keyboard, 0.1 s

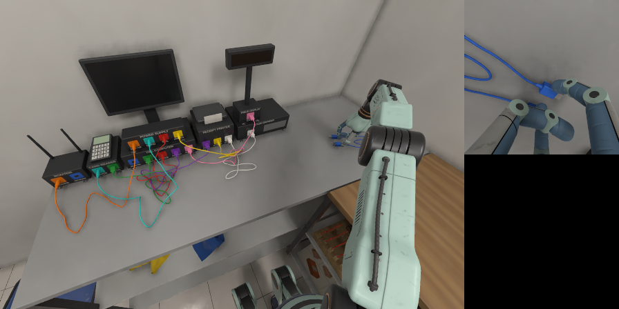R 522 568 619, -7 99 7, -100 -7 3, 36, tips 0 29 102, 21 12 147, -21 12 147. Base. Head -21 47. Camera 603, 0 73 68, 100 0 0

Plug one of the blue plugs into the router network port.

> d1 f2 w1
